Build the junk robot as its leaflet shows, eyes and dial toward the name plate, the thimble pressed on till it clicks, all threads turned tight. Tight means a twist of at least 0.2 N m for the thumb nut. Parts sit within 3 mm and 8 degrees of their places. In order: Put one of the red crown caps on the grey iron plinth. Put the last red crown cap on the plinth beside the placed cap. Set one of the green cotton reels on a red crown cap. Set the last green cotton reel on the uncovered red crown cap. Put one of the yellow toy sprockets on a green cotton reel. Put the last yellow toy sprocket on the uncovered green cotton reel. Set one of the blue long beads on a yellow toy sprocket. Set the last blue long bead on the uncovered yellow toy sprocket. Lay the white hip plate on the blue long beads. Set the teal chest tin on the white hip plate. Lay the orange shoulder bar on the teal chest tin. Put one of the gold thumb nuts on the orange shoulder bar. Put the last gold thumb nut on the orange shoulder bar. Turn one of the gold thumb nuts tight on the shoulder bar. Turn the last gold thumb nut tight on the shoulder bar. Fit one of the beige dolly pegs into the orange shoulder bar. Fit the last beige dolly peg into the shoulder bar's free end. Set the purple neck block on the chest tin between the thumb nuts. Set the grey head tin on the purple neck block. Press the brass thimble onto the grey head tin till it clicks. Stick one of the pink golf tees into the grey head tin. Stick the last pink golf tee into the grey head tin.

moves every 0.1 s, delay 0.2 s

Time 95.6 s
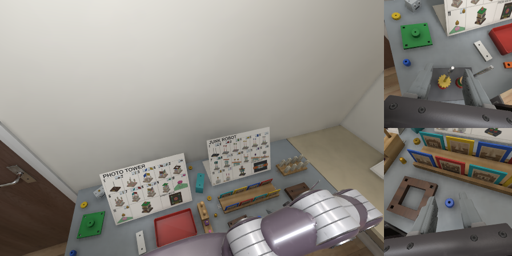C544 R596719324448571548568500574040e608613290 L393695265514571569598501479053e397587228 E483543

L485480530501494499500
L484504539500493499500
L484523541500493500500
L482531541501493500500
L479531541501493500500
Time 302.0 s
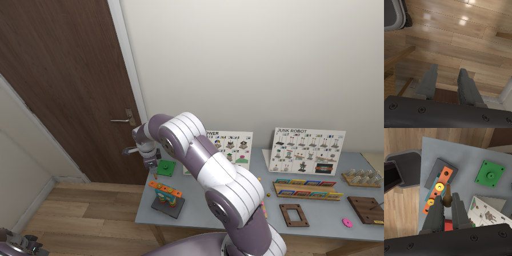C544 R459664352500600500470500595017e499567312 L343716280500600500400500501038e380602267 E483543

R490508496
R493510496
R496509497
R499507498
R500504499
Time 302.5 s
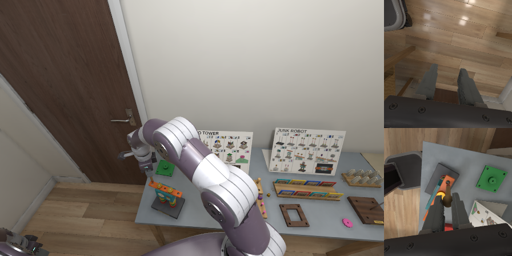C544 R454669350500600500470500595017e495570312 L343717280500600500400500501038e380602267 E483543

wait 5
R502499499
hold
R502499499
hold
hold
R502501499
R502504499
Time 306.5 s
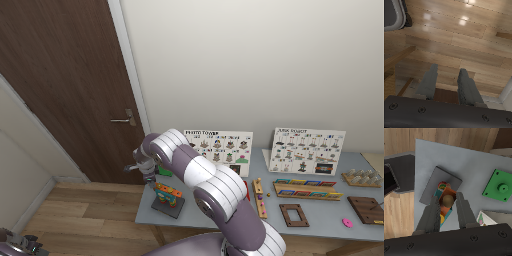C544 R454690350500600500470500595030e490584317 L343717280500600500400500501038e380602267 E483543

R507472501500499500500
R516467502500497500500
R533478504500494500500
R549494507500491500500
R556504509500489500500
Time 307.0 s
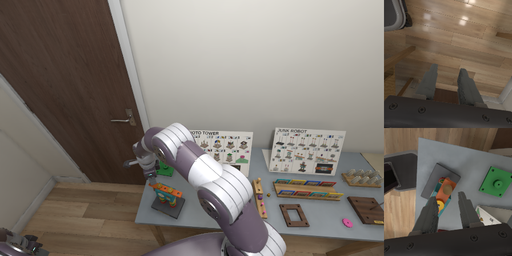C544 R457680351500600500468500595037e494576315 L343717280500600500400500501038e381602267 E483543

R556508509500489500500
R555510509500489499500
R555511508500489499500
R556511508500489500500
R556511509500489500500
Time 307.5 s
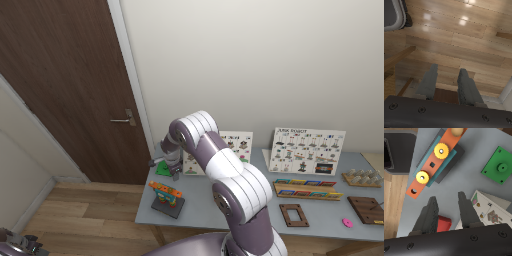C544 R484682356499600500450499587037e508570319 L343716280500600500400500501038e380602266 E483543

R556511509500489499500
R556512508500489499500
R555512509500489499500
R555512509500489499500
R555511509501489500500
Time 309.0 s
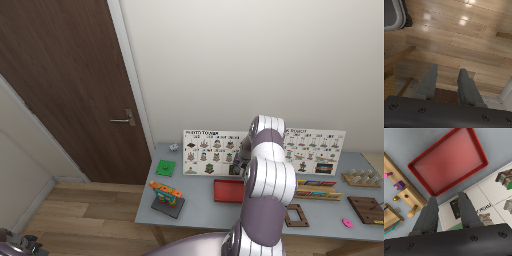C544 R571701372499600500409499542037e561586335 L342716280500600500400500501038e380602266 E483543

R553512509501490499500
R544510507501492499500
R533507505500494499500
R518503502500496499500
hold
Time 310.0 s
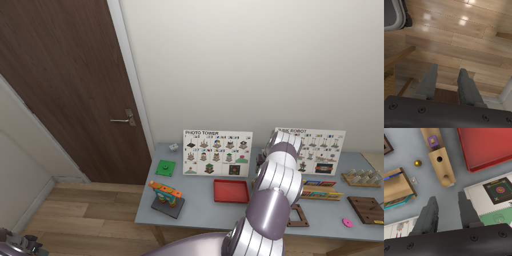C544 R603708378500600500402500521037e578602335 L342716280500600500400500501038e379602266 E483543

hold
R499499500
hold
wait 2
R500504495
R499508491
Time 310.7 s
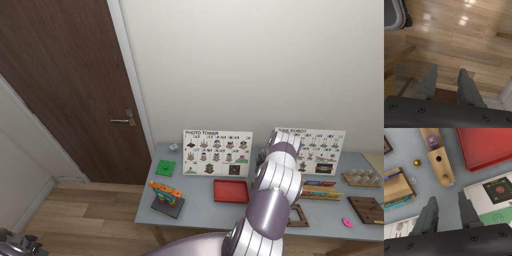C544 R603708378500600500402500521037e578602335 L342716280500600500400500501038e379602266 E483543

R499511490
R499513489
R499514491
R499512493
R500509496
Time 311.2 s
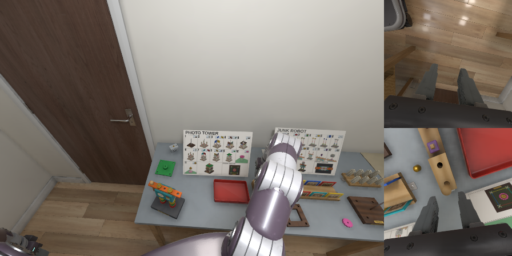C544 R602713374500600500402500521037e579604334 L342716280500600500400500501038e379602266 E483543

R500506498
R500503499
hold
hold
hold
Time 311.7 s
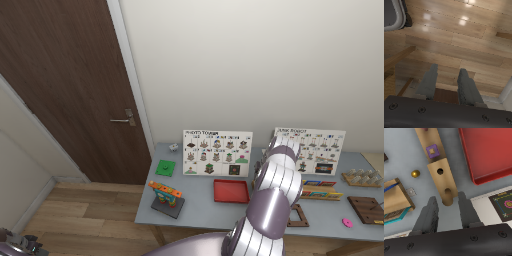C544 R602718373500600500402500521037e579607334 L342716280500600500400500501038e379602266 E483543

R500499499500500500473
hold
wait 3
R500499499501501500492
hold
R500499499500500500500
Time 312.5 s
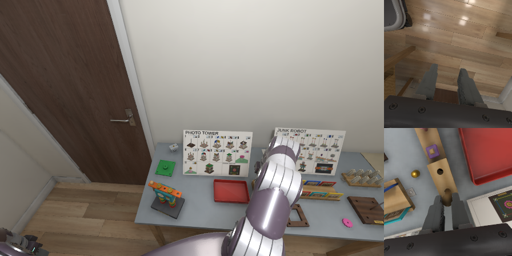C544 R602717373500600500402500521017e579607334 L342716280500600500400500501038e379602266 E483543

hold
hold
R501493499
R501485499
R500477499
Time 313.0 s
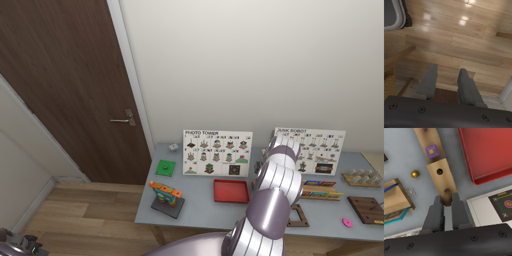C544 R602717373500600500402500522017e579607334 L342716280500600500400500501038e379602266 E483543

R500471499
R499463500
R495459498
R479463494
R463470489
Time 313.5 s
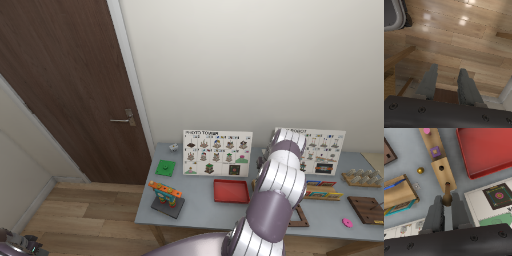C544 R601704373500600500402500522017e578596332 L342716280500600500400500501038e379602266 E483543

R453477486
R450481485
R450484485
R450486486
R449486486
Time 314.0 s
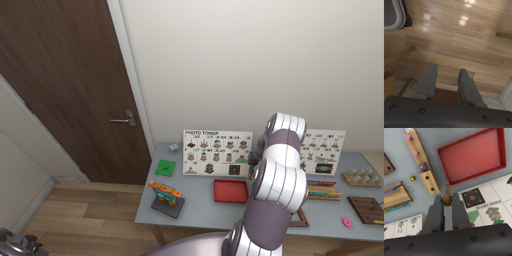C544 R582689367501600501402501522017e566577328 L342716280500600500400500501038e380602266 E483543

R449486485
R450486485
R450486485
R450486486
R450486486
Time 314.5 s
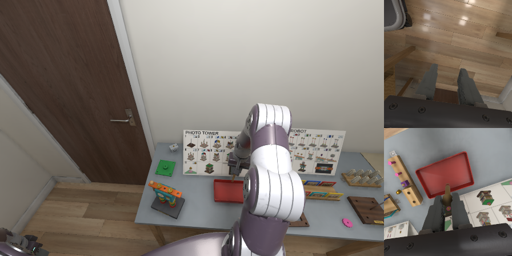C544 R555682360501600501402500522017e549566323 L342716280500600500400500501038e380602266 E483543

R450486486
R450487486
R450487486
R450486485
R450486485
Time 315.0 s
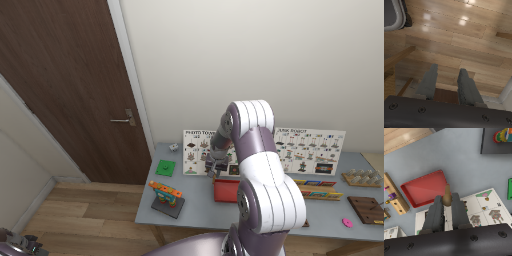C544 R528674352501600501402500522017e533558316 L343717280500600500400500501038e380602267 E483543

R450486486
R449486487
R451487487499500500500
R460489489
R472492492
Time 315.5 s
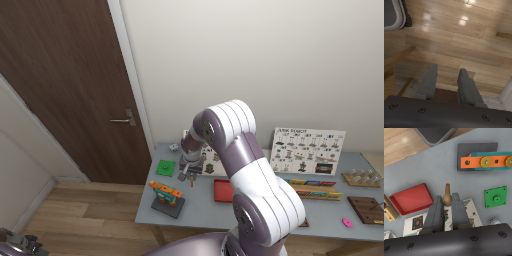C544 R500667345500600501402500522017e520555308 L343717280500600500400500501038e380602267 E483543

R486495495
R496498498
R500500500500500501500
R501500500
R501500499
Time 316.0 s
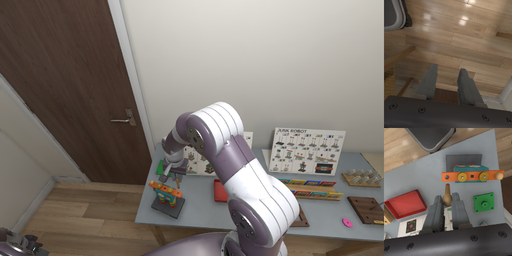C544 R487663341500600500402500522017e515554305 L343717280500600500400500501038e380602267 E483543

R500503496
R500507493
R500511492
R500512494
R500509496
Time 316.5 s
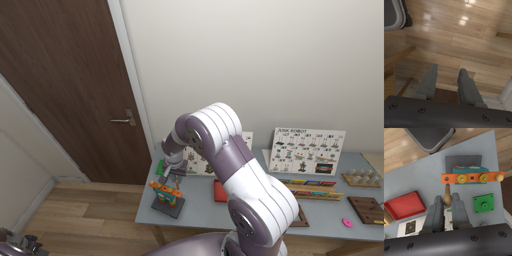C544 R487665340500600500402500522017e514555305 L343717280500600500400500501038e380602267 E483543

R501505498
R502502499
hold
hold
hold
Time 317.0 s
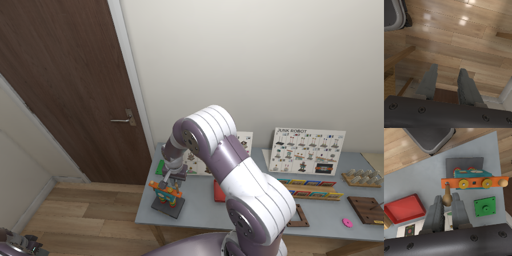C544 R486670338500600500402500522017e512557306 L343717280500600500400500501038e380602267 E483543

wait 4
R502502500
R502504500
R502505500
R502505500
hold
R501500499
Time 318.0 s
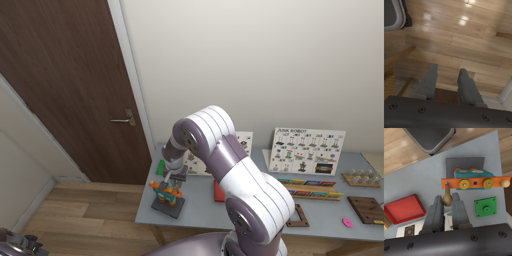C544 R487672339500600500402500522017e512558307 L343717280500600500400500501038e380602267 E483543

hold
hold
R501508499
R501518499
R501527499
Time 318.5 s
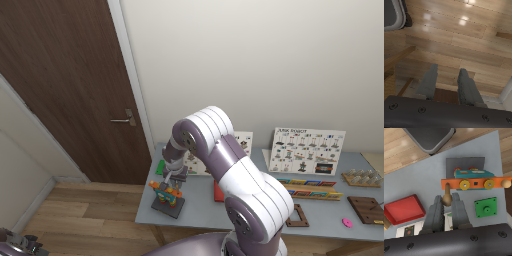C544 R487672339500600500402500522017e511559307 L343717280500600500400500501038e380602267 E483543

R501531499
R501527499
R502521498
R502512499
R501506499
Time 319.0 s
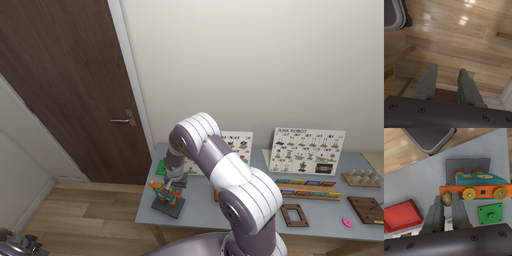C544 R486686338500600499402500522017e507568313 L343717280500600500400500501038e380602267 E483543

hold
hold
hold
R501499500500500500513
hold
hold
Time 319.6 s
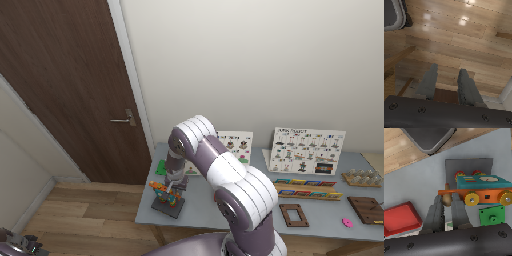C544 R486690338500600500402500522017e505570314 L343717280500600500400500501038e380602267 E483543

hold
hold
hold
R502493499
R502485499
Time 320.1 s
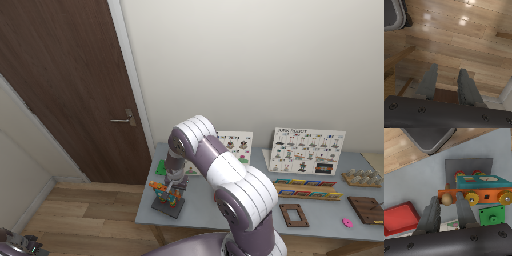C544 R486690338500600500402500522030e505570314 L343717280500600500400500501038e380602267 E483543

R506474500
R513468501
R529481504500499500500
R544500506500498500500
R551512507500497500500
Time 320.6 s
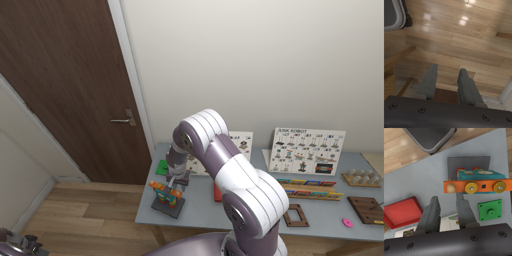C544 R490679339500600500402500521030e510563311 L343717280500600500400500501038e380602267 E483543

R552516508
R551518507500498499500
R550518506500498499500
R551518506500498500500
R551519507501498500500
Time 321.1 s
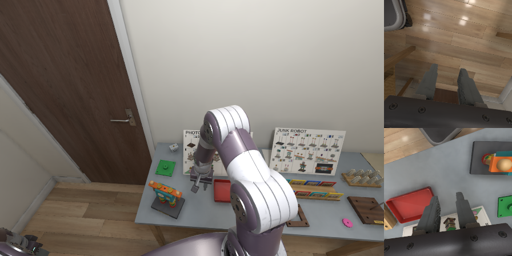C544 R516686343499600500401500517030e523564317 L343717280500600500400500501038e380602266 E483543

R551519507501498499500
R551519507500498499500
R551519507500498499500
R551519507501498499500
R550519507501497499500
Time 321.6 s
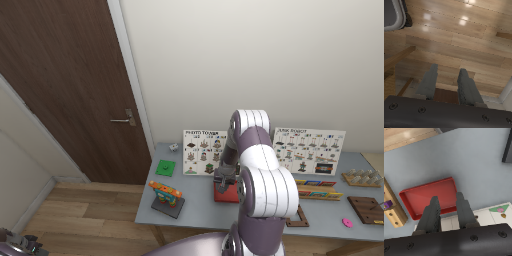C544 R543697348499600499401499514030e541572326 L343717280500600500400500501038e380602266 E483543

R550519507
R551519507500498499500
R551519508500498499500
R551519507501498499500
R551519507501498499500
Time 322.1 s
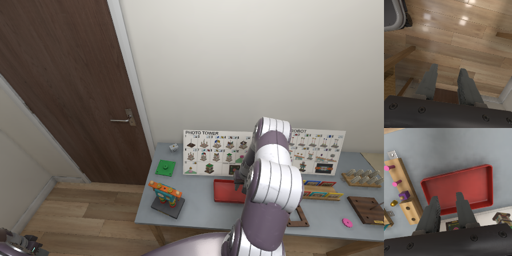C544 R569707352499600499400499509030e560583330 L342716280500600500400500501038e380602266 E483543

R550519507500498499500
R548518507500498499500
R540515506501498499500
R529511504
R516505501
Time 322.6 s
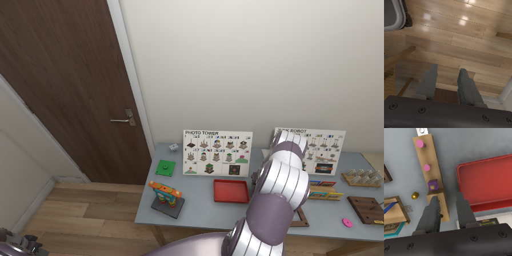C544 R595717357499600499400499506030e577597330 L342716280500600500400500501038e379602266 E483543

hold
R501500499500499500500
hold
hold
R500499500
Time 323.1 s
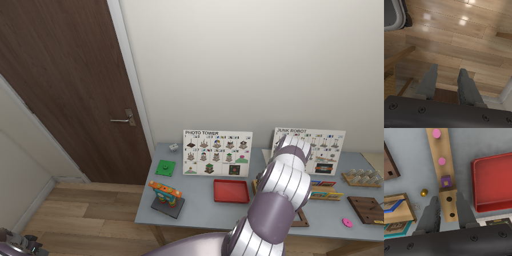C544 R601719357499600500400499504030e582602329 L342716280500600500400500501038e380602267 E483543

hold
R500502497500501500497
R500507492
R500511489
R500515488
R500517489500501500500
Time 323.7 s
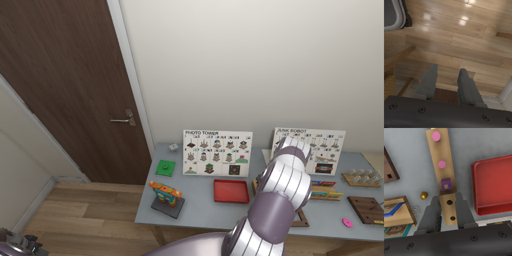C544 R601721356500600500400500505027e582603329 L342716280500600500400500501038e380602266 E483543

R500517493
R501513496
R501509498
R500505499
R500502499
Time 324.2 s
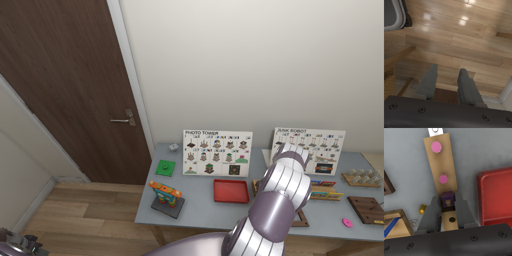C544 R601730352499600500400499506027e584609328 L342716280500600500400500501038e379602266 E483543

hold
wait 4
R499499500
hold
R500499499
Re498501497 Le499500500
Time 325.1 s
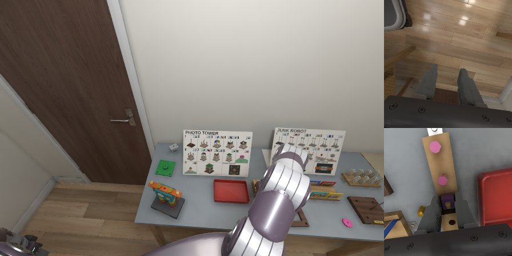C544 R601731352500600500400500506027e584611328 L342716280500600500400500501038e379602266 E483543

hold
R500500499500500500485
hold
hold
hold
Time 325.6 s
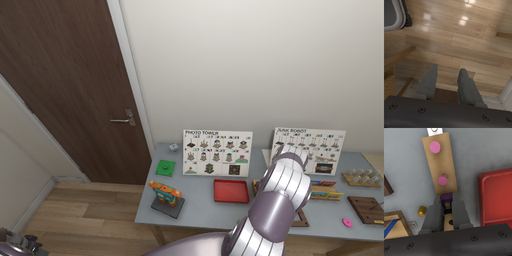C544 R601730352500600500400500506019e583611328 L342716280500600500400500501038e379602267 E483543

R500500499501500500492
hold
R500500499500500500500
hold
hold
R501493499
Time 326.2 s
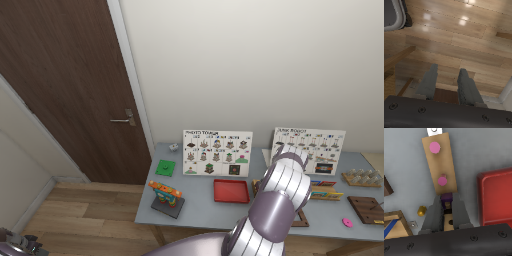C544 R601730352500600500400500506019e583611328 L342716280500600500400500501038e379602267 E483543

R500484499
R497470500
R490460499500501500500
R475462498499502500500
R459469498499503500500
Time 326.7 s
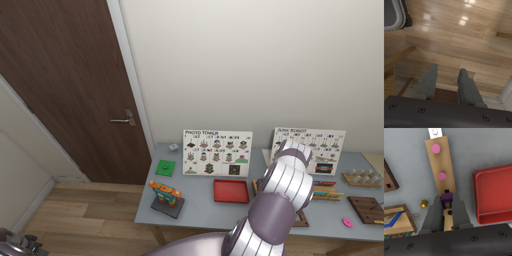C544 R599721352500600501400500506019e582604327 L342716280500600500400500501038e379602266 E483543

R451475498500503501500
R449477498500503501500
R448479497499504501500
R448481497499504501500
R448481498500504501500
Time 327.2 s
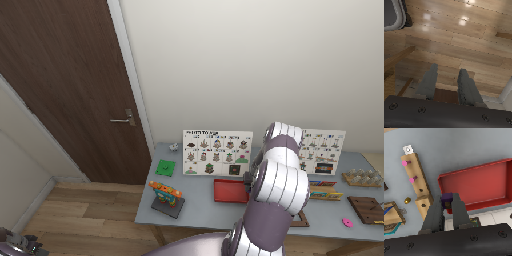C544 R576706351501600500401501512019e568586327 L342716280500600500400500501038e379602267 E483543

R448481498500504501500
R448481497500503501500
R448481497500503501500
R448481498499504501500
R448481498499504501500
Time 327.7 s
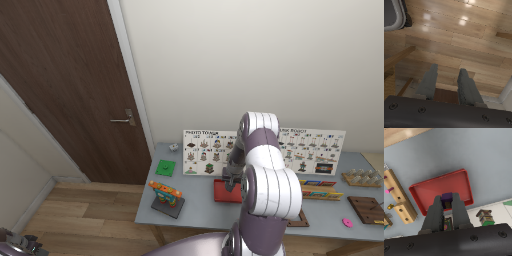C544 R548696350501600501402501518019e548575326 L342716280500600500400500501038e380602267 E483543

R448481498500503501500
R448481498500503502500
R448481499500504502500
R448482498499504501500
R448481499499504501500
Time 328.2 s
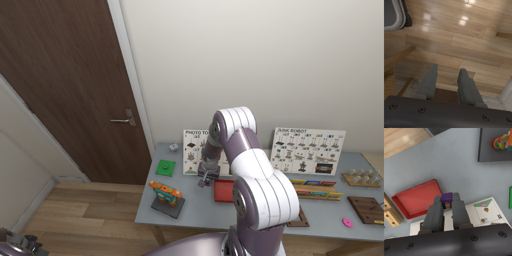C544 R520686349501600500403501525019e529567320 L343716280500600500400500501038e380602267 E483543

R448481498500504501500
R447482498500504501500
R447485498500503501500
R446490499500503501500
R449496498500504501500
